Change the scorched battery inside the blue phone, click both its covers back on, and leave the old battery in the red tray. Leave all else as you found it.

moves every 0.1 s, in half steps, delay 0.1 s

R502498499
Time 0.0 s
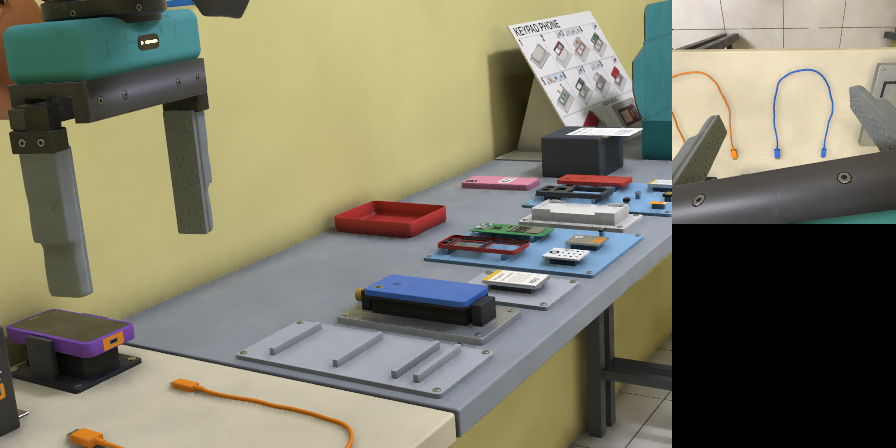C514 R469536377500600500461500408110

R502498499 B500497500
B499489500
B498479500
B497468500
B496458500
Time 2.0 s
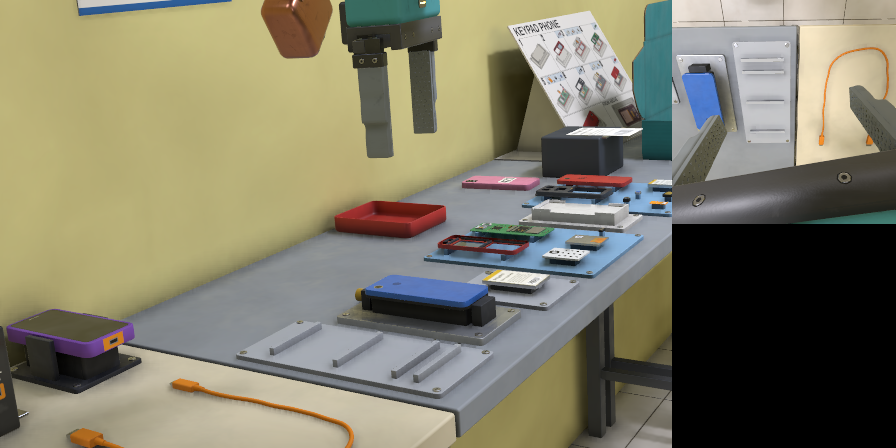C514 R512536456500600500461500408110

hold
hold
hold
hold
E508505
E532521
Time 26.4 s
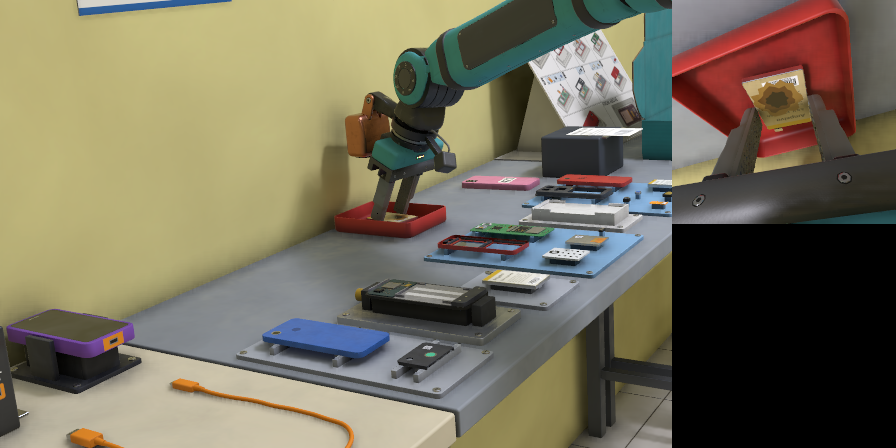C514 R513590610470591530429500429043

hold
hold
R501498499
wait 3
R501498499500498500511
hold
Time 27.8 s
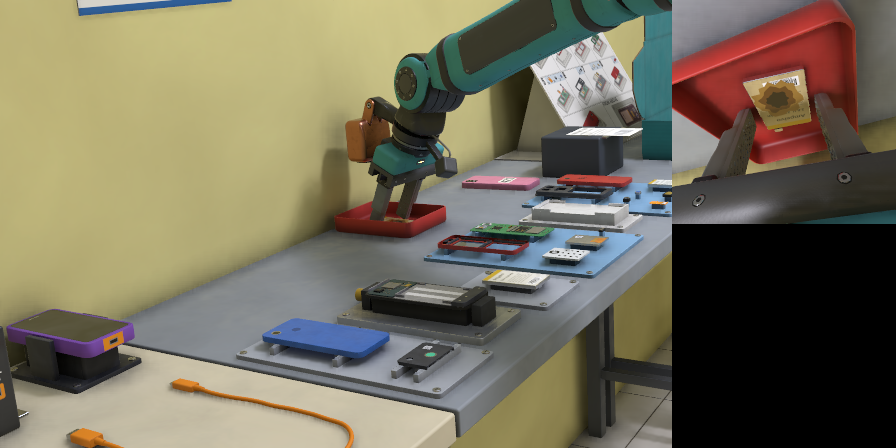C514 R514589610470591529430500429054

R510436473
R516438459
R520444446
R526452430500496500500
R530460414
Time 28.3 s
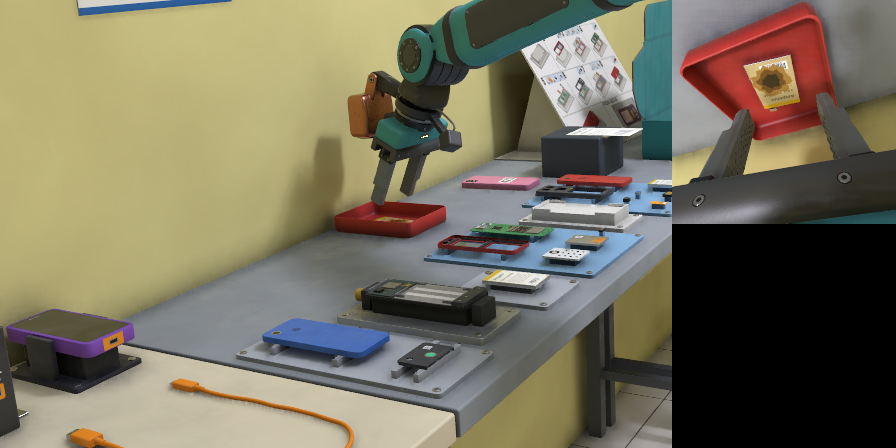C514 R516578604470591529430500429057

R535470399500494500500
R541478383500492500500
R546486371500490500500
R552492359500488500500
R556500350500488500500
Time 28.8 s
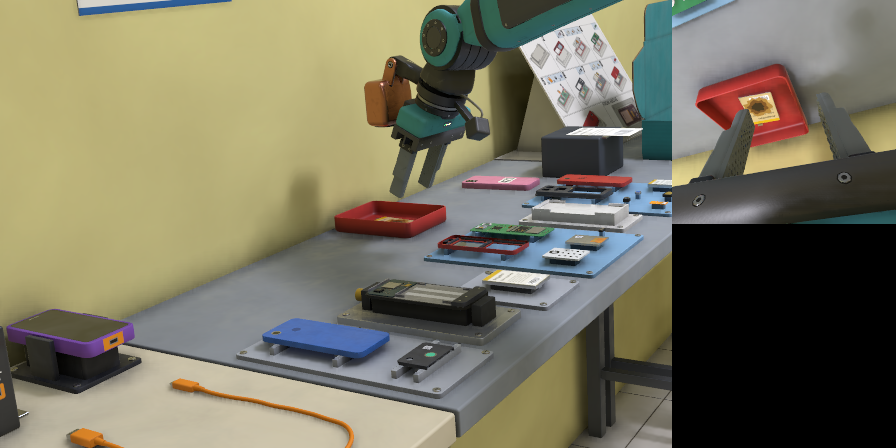C514 R523574583468591528434500425057

R558506341500486500500
R560512335500486500500
R561514331500486500500
R562516330499488498500
R561516332499490498500
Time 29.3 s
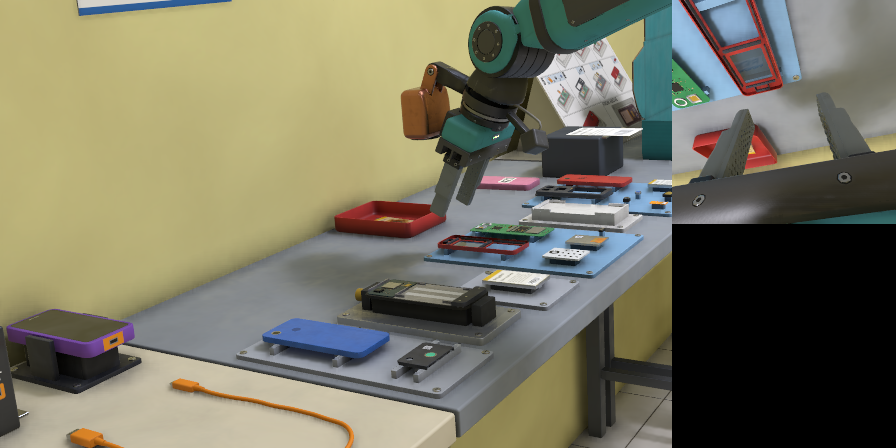C514 R534576552466590526441500419057

R558516342
R554514354498494501500
R543512383
R534508411
R520504448
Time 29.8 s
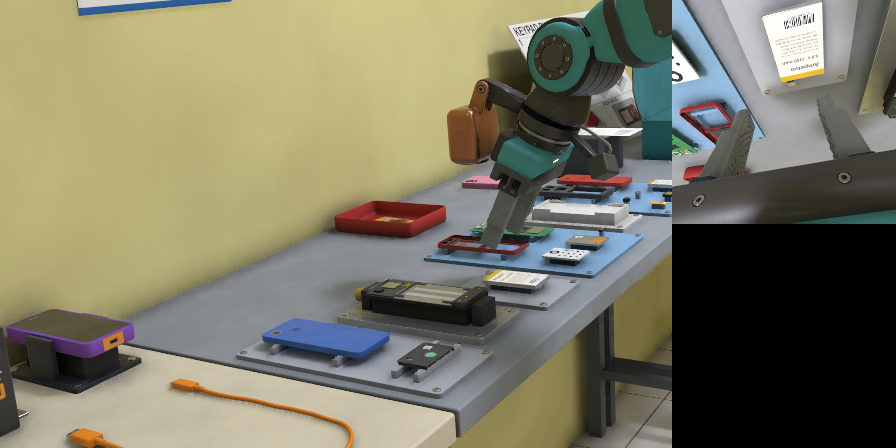C514 R545579524464590524444500417057

R511502473
hold
hold
hold
R497514502
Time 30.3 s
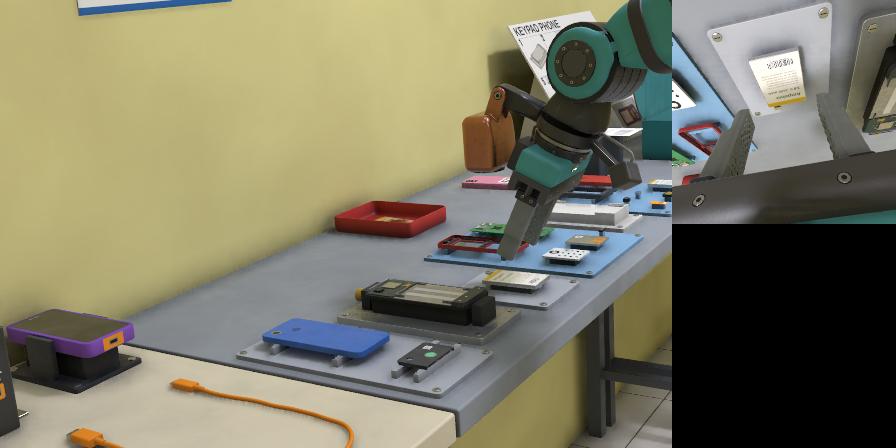C514 R546580519464590523445500417057

R491530504500502500500
R489542505
R491542504
R497532502
R500522500
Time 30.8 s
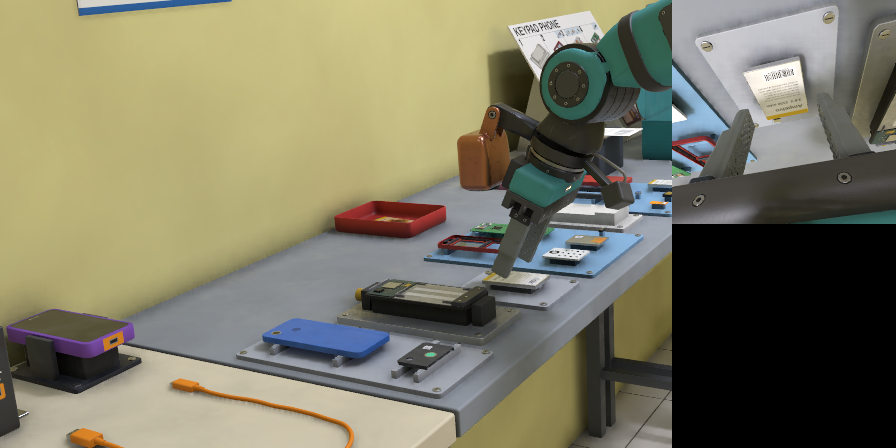C514 R545587520465591524444500417057

R500512500
hold
hold
R502498499500500500460
R502498499500500500460
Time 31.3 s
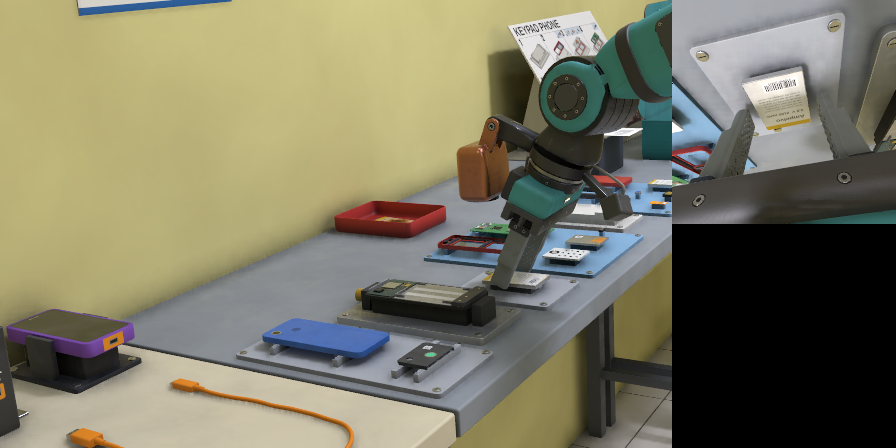C514 R544588520465591524444500417044

R502498499500500500460
R502498499500500500490
R502498499500500500490
R502498499500500500490
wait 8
R502480499
R499464498
R493450493
R485448488
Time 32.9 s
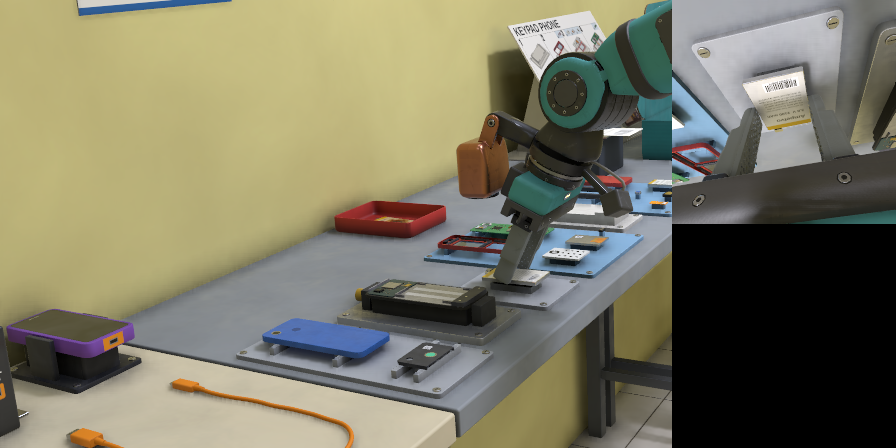C514 R544585520465591524444500417043

R475454481502500499500
R466460475
R455470465503502501500
R446478459504502502500
R432488450507502503500
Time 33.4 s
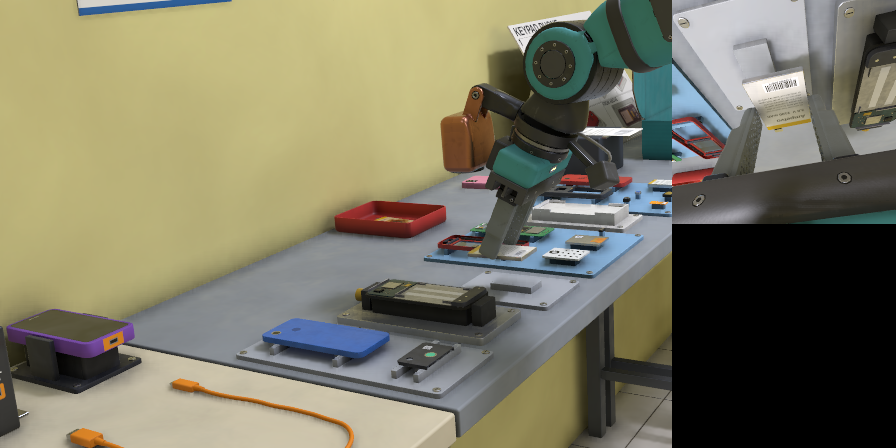C514 R538578516465591525443501418043

R423496441507502503500
R417504436507502503500
R418510438506502501500
R433516450506500501500
R452520463
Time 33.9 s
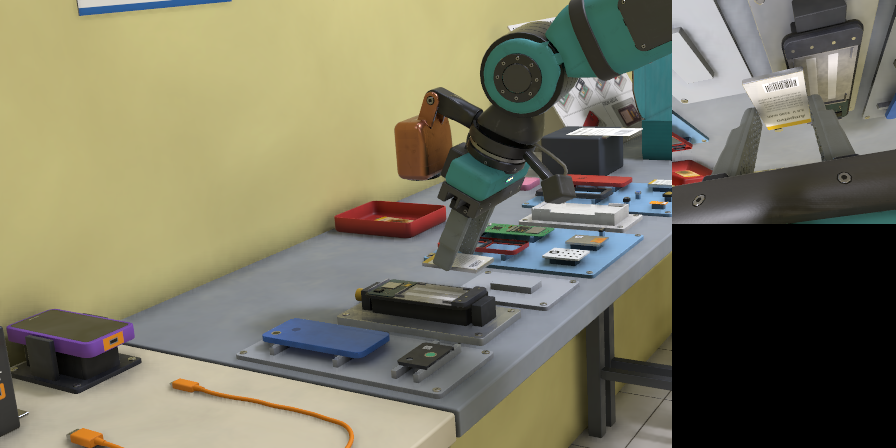C514 R523578505465589529442504419043

R473516480
R489508488501500502500
R497502495
hold
hold
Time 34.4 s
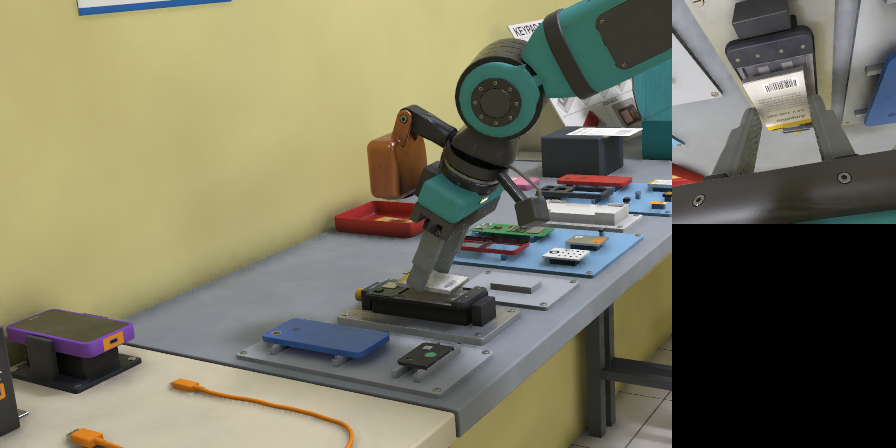C514 R518581501465588531442505419043

hold
R502502499
R503506500
R501508502
R502508499
hold
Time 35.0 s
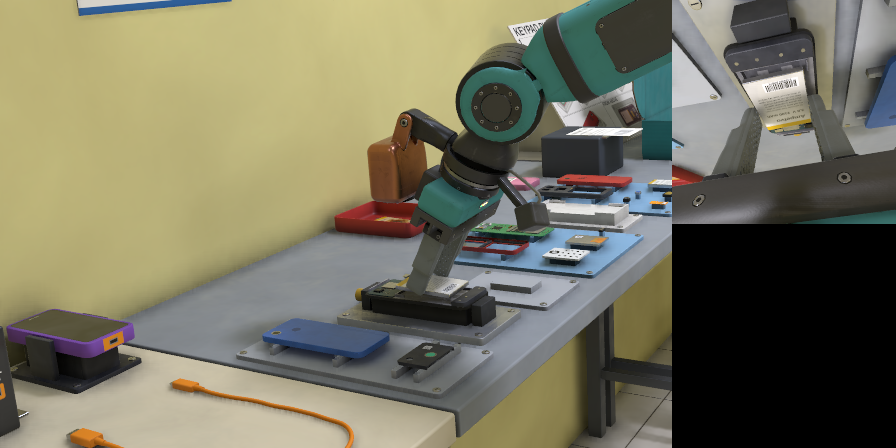C514 R518582501465588531442505419043

R503502493
R503500493
R503500493497500500500
R502500496492500499500
R502502499487500499500
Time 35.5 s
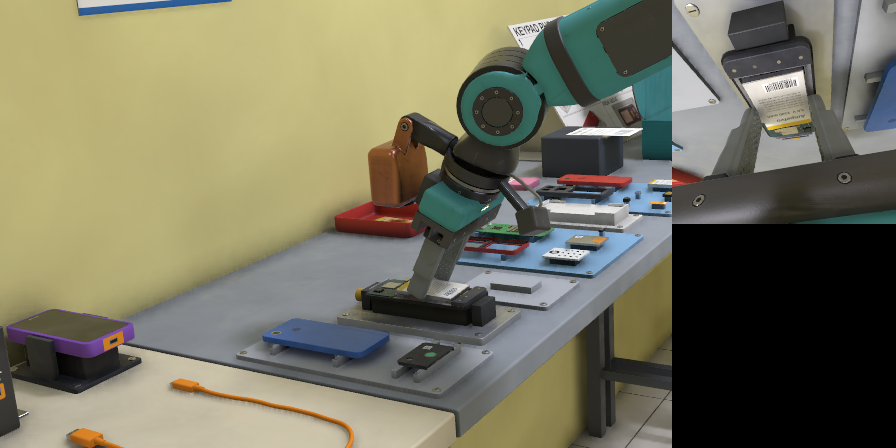C514 R518583501465589530442504419043

R502506499487500499500
R500508500
R500510500
R500514500
R500516500
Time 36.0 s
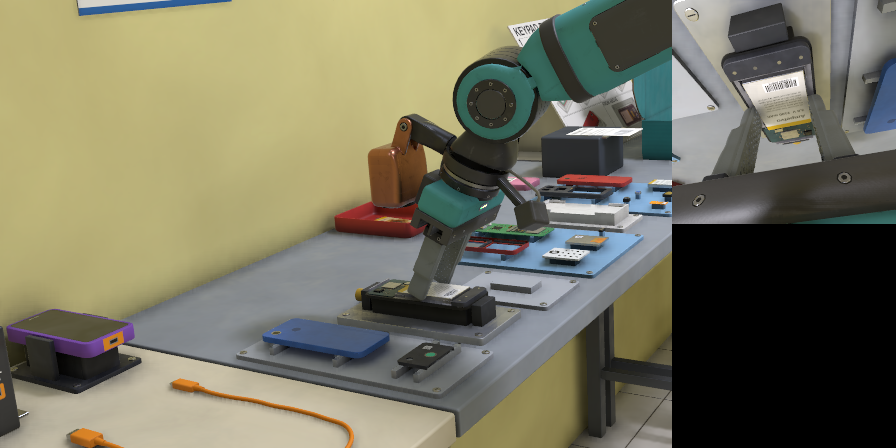C514 R518583501465590525442500419043

hold
R500516500
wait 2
R500508500
R502502499499500498511
R502500499
hold
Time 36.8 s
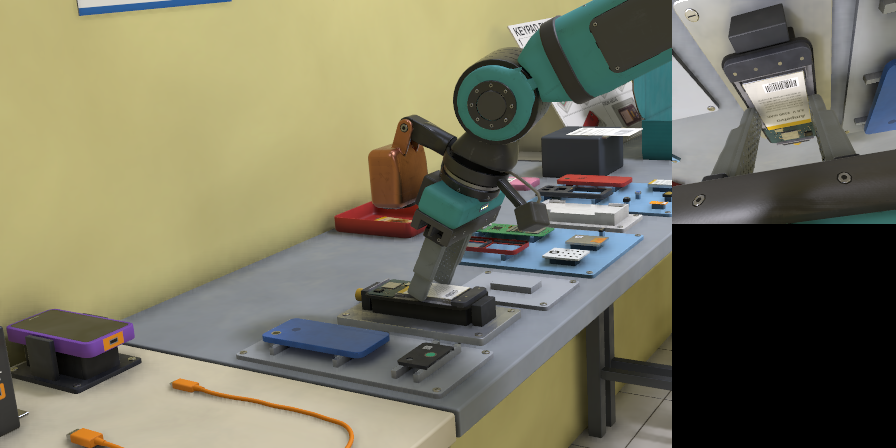C514 R518584501465591525442500419053

hold
R502496499
R502486499
R501472494500500500512
R501464487
R498464477
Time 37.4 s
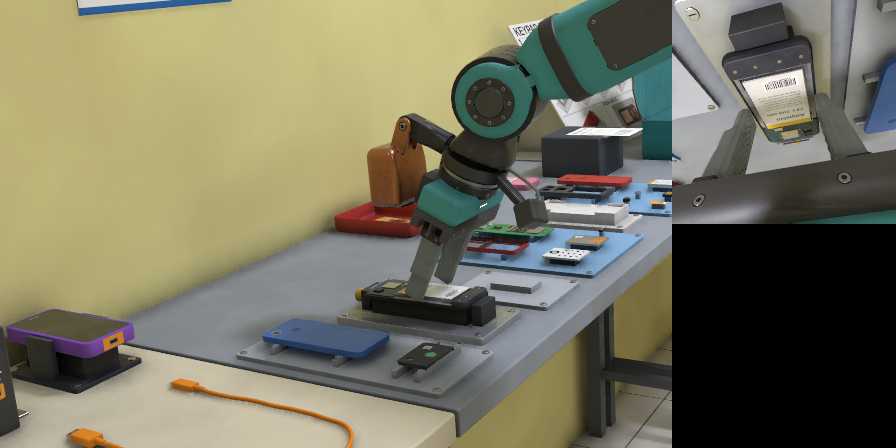C514 R518582500466591524442500419063

R498470462
R496476449
R492480434
R490486421
R489492405
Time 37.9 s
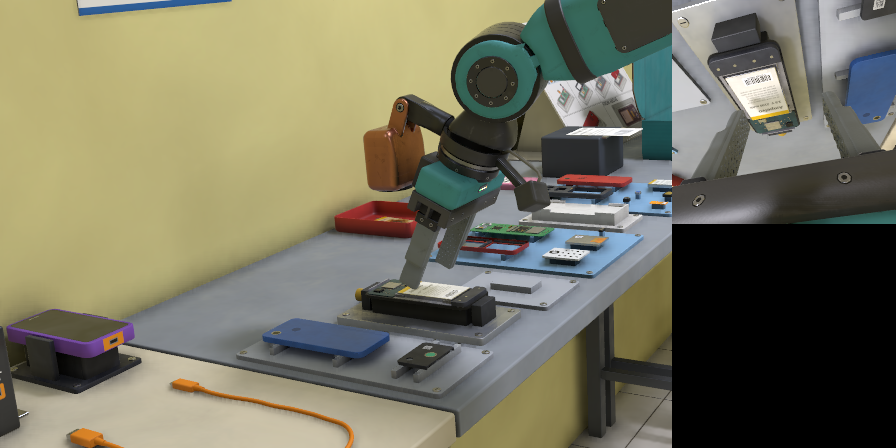C514 R517577492466591525442500419065

R489498395
R489506395
R491510401
R492514417
R493514436
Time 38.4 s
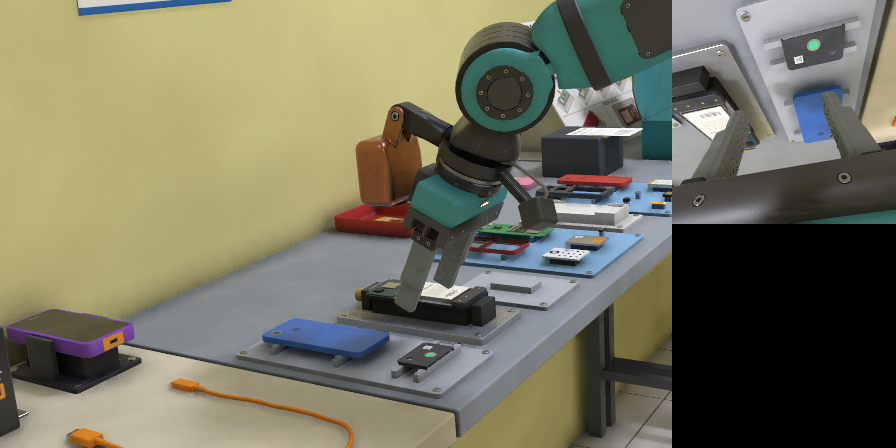C514 R515578473466591525442500419065

R498512460
R499506478
hold
hold
hold
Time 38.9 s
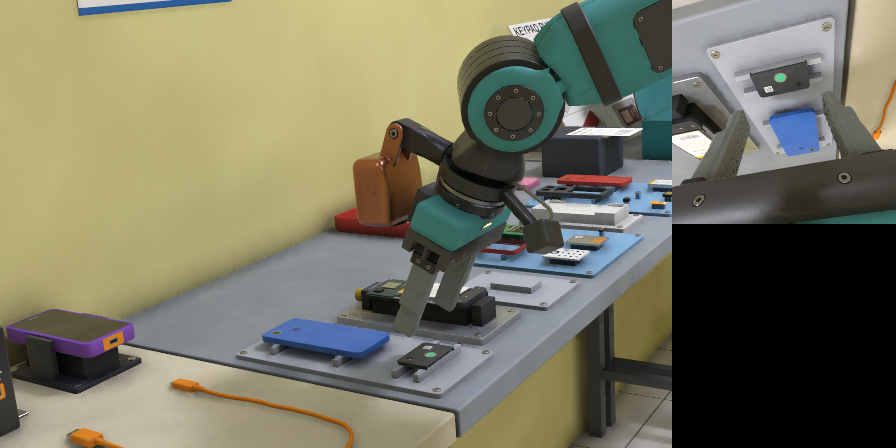C514 R514580466466591525442500419065

hold
R497514502
R492530506
R490542507
R492542506
R495534503
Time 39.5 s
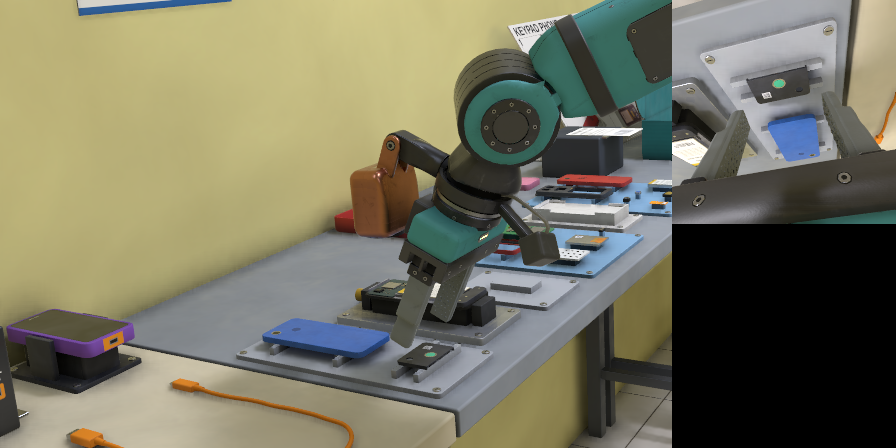C514 R513584467466591524442500419065

R500524503
hold
R503504500
hold
R502498499500500500460
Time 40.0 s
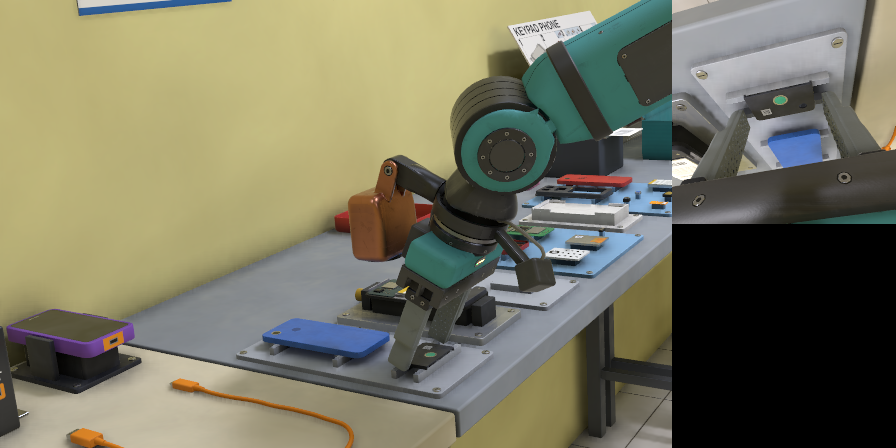C514 R512588467466591524442500419065

R502498499500500500460
R502498499500500500460
R502498499500500500490
R500498500500500500490
R500498500500500500490
hold
R503498500
hold
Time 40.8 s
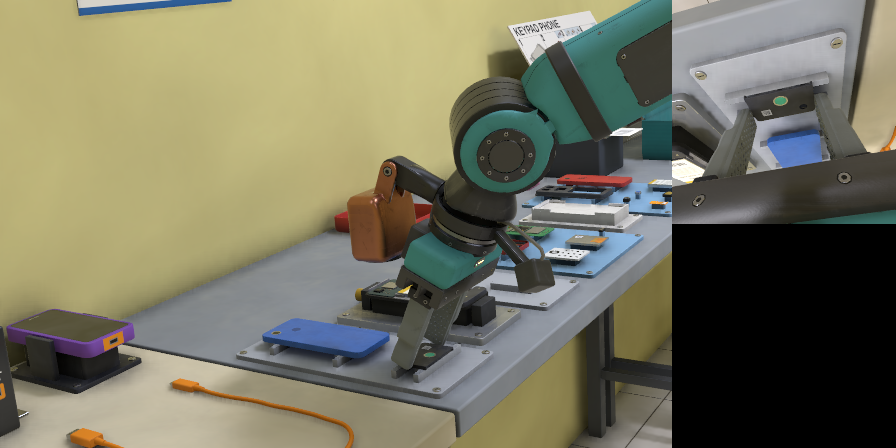C514 R512588467466591524442500419053

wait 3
R501482502
R501466502
R500454510
R500454517
R498458531
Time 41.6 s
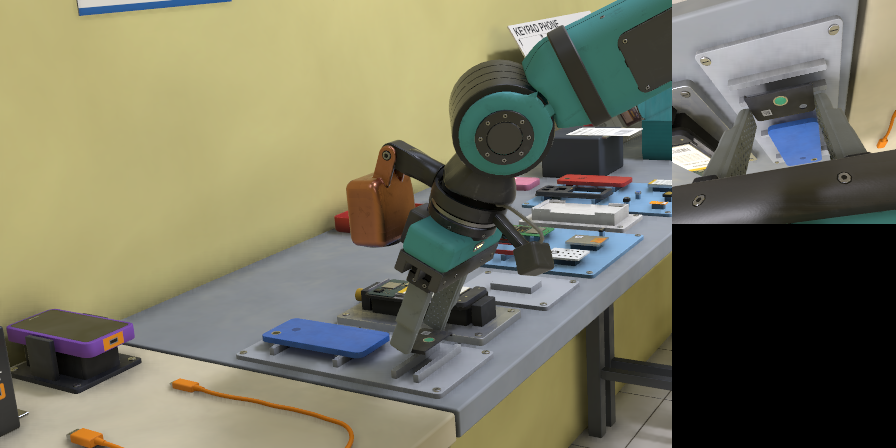C514 R512583468466591524442500419053

R496464542
R496472557
R494478568
R492484582
R492490592
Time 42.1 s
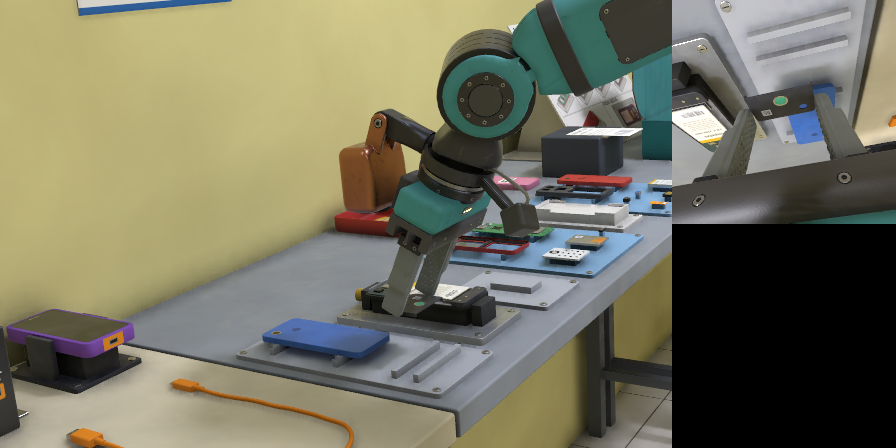C514 R511578479466591524442500418053

R491496607
R489502619
R489508619
R489512609
R493516583
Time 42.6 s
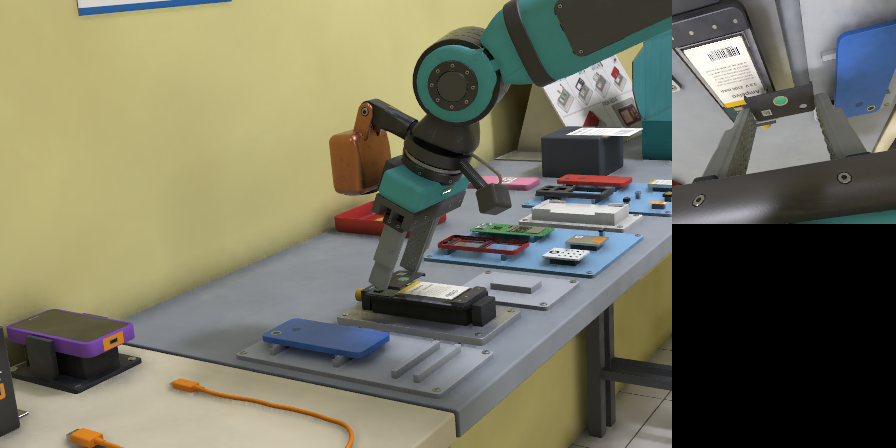C514 R508579501466591524442500419053

R496518557
R499514533
hold
hold
hold
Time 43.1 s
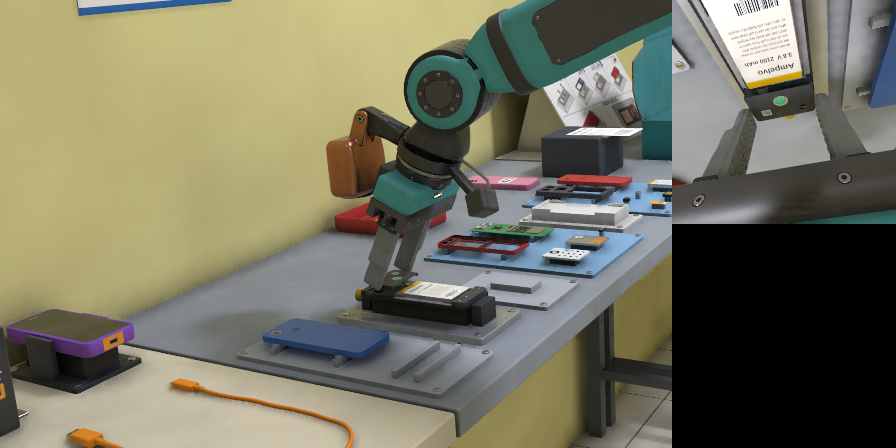C514 R508582508466591524442500419053

hold
R502502499
R502506499
R502510499
R500510500
R500510500
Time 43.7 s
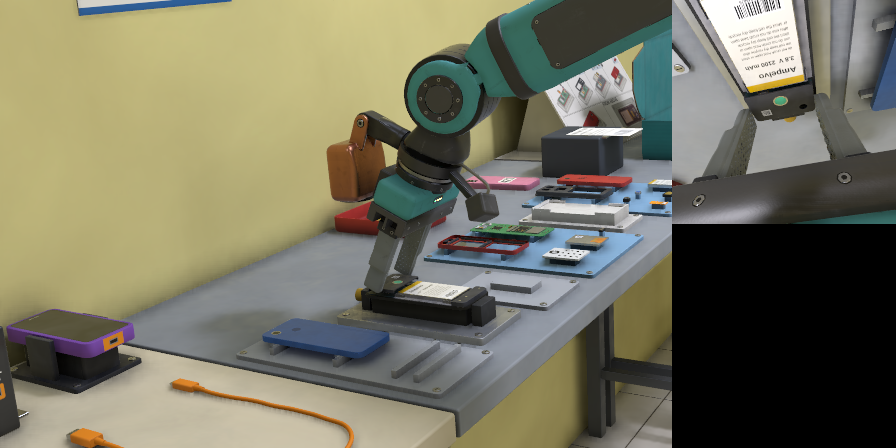C514 R508583509466591524442500419053

R502510499
R502514499
R502518499
R500520500
R500520500
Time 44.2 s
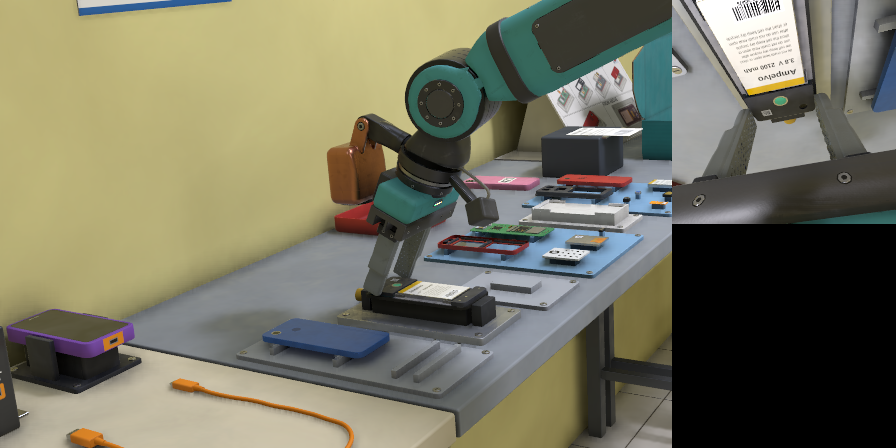C514 R507584509465590525442500419053

hold
hold
R502510499
R502502499499500498511
R502500499
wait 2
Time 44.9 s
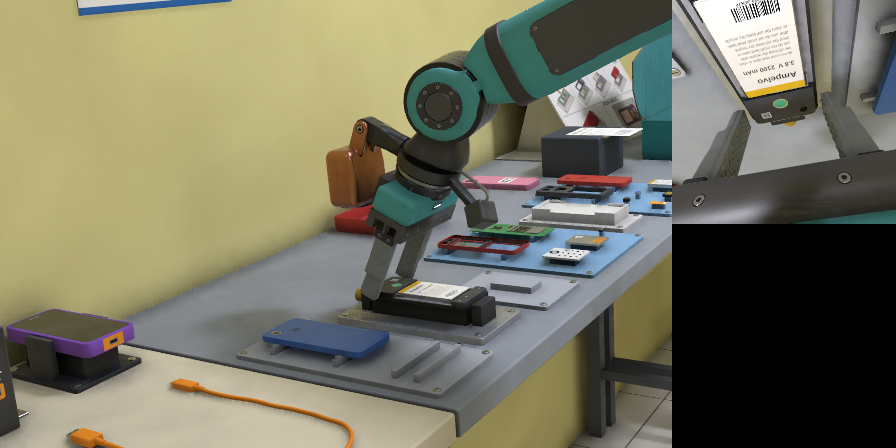C514 R507584509466591524442500419064

R503490498
R500480497
R498470494500500500510
R492462486
R485462476
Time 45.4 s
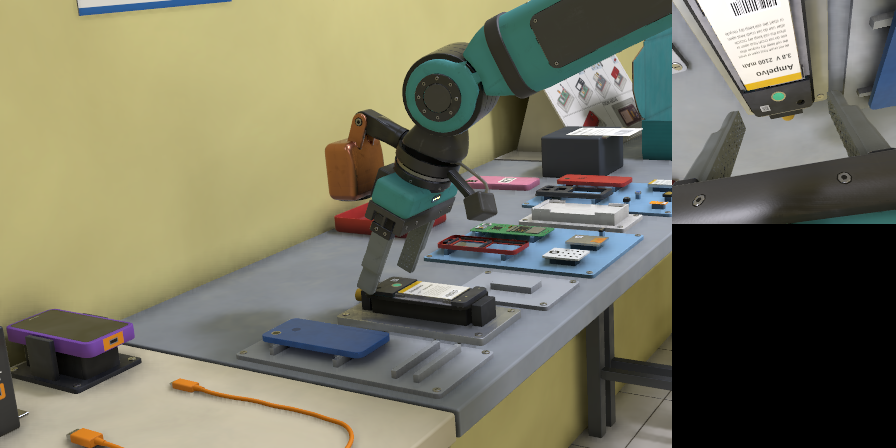C514 R507581508466591524442500419074

R475470461
R466476448
R454484432
R446492421
R441502414
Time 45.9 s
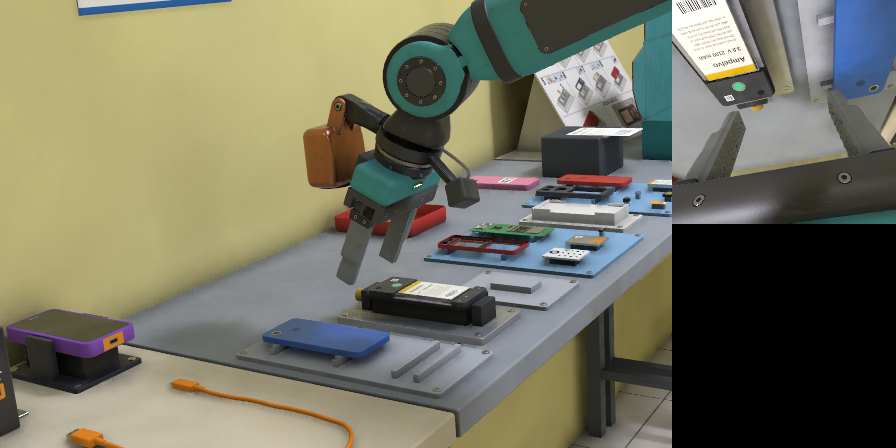C514 R500576498466591525442500419074

R443508413
R451512424
R463514441
R476512463
R487508482498502501500
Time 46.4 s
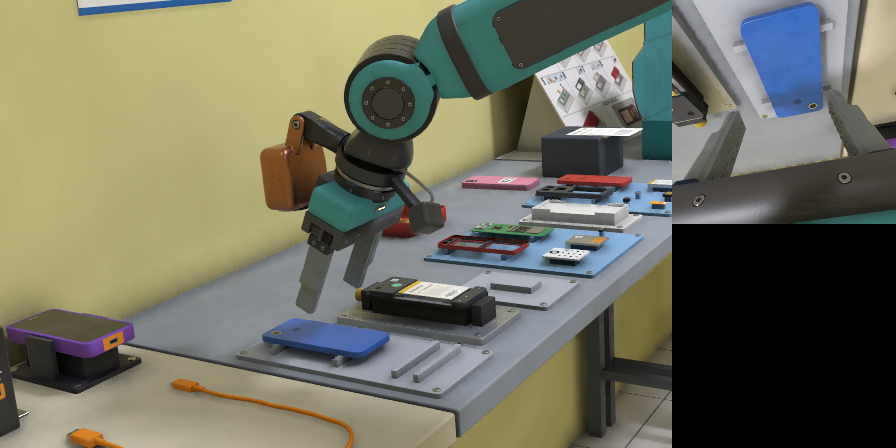C514 R490579484466591525442500419074

hold
R500498497
hold
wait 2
R497514502
R492530506
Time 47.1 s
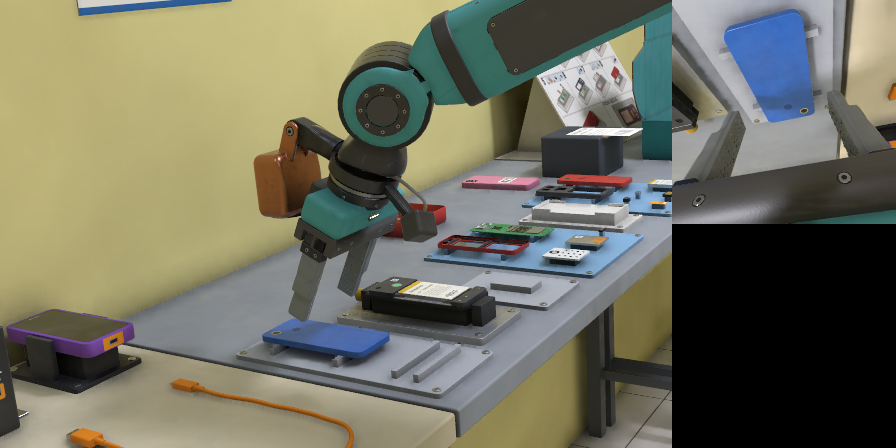C514 R490580483466591524441500419074

R490542507
R492542506501498502500
R498534504
R501524502
R503512500500500500500
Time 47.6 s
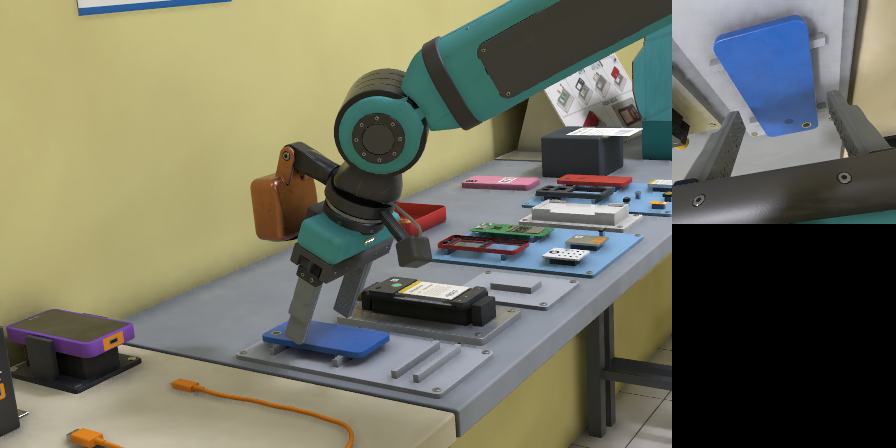C514 R488587485465591525442500419074

R502504499
hold
R502498499500500500460
R502496499500500500460
R502496499500500500460
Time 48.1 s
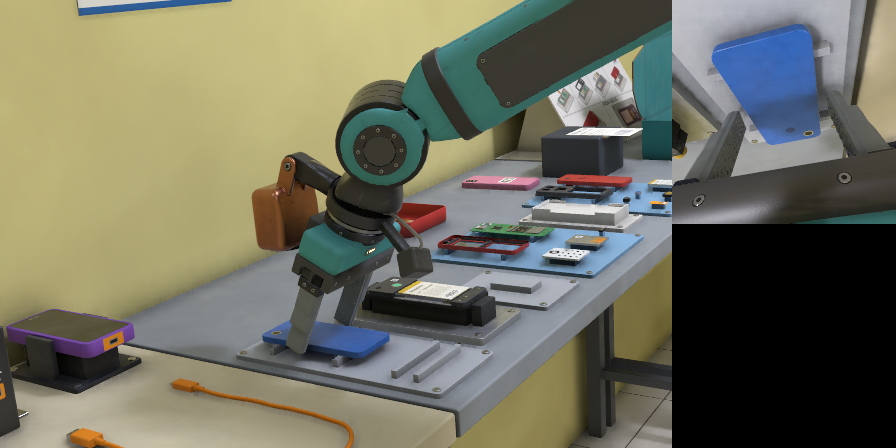C514 R488588485466591524442500419059

R502496499500500500490
R501498502500500500490
R501498502500500500490
hold
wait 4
R504480499
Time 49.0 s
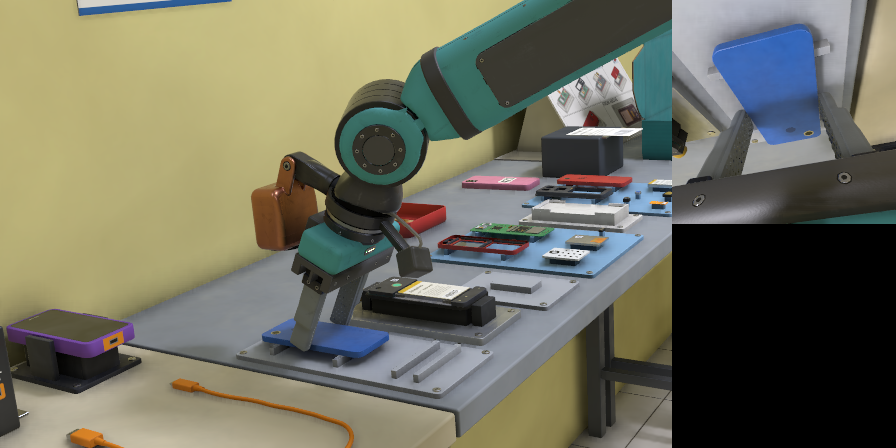C514 R488588485466591524442500419059

R506462501
R511450505
R519448509
R529456516
R541462522501500502500
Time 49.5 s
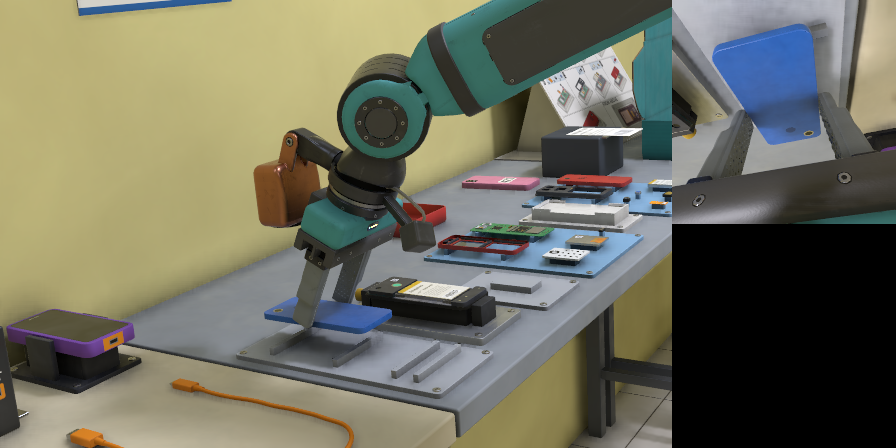C514 R490581486466591524442500419059

R552470531
R564478538502500503500
R577488546
R589496552504500502500
R594504556504500502500
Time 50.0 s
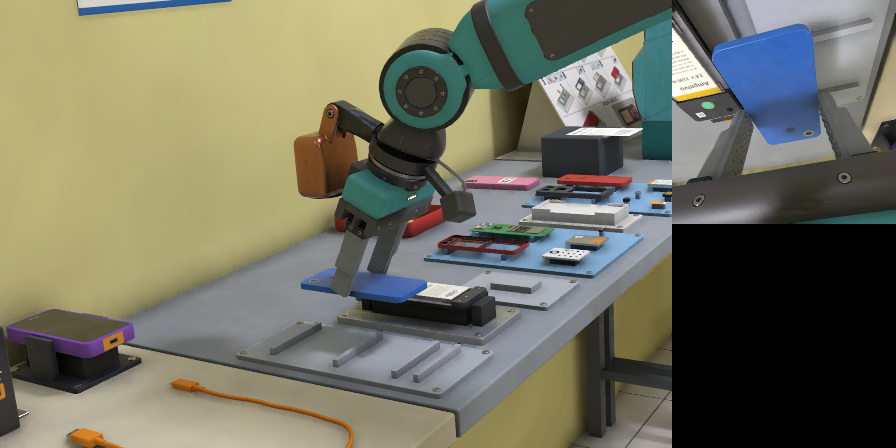C514 R503577493464590525442500419059

R593510554502500503500
R576518544502500503500
R554520531
R532518517
hold
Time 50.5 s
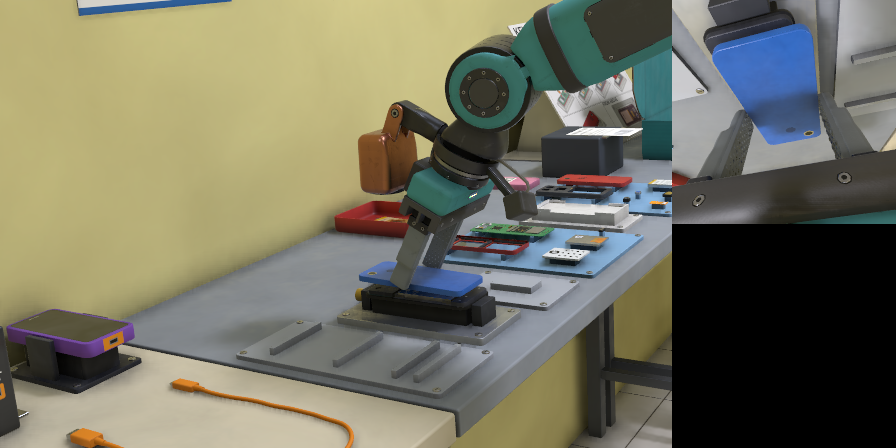C514 R516580502462589526442500418059

hold
R504500499
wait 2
R502502499
R502506499
R502508499
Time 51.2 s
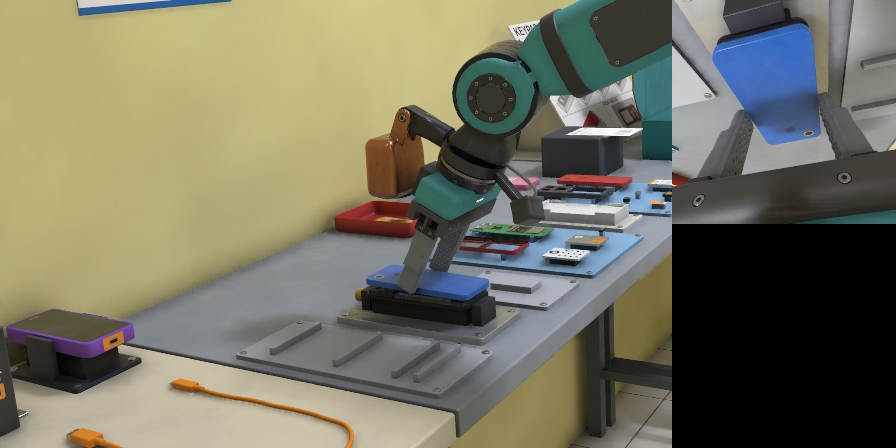C514 R517581502463589527442500419059

R502506499
R500504500
R498500501
R497500502
R497498502499500498500
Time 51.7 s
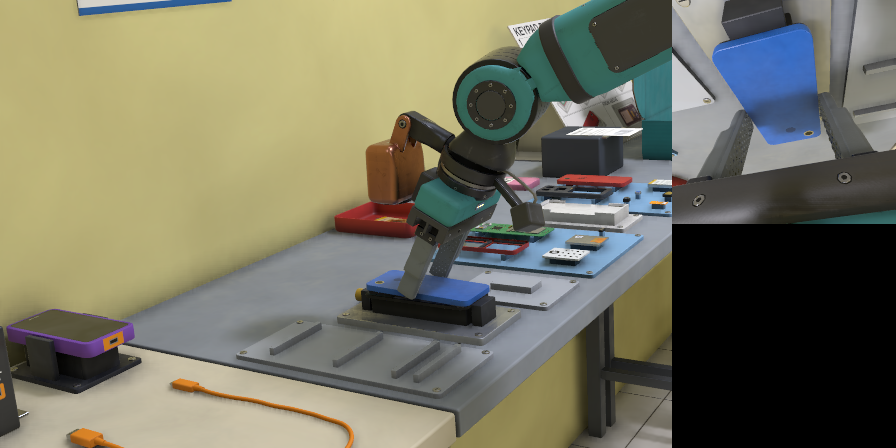C514 R517583502463589526442500419059

R498500501498500497500
R498502501497500495500
R498506501497500495500
R498510501
R498514501
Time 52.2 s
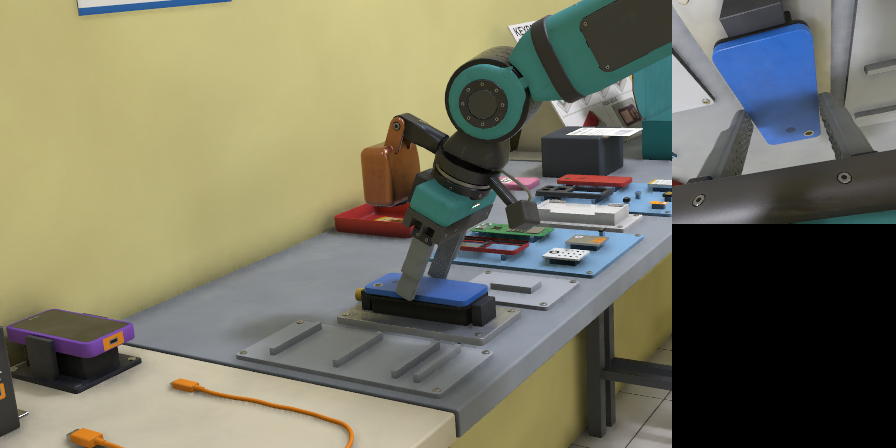C514 R516583502466591525442500419059

R500518500
R500520500
R500522500
R500520500
hold
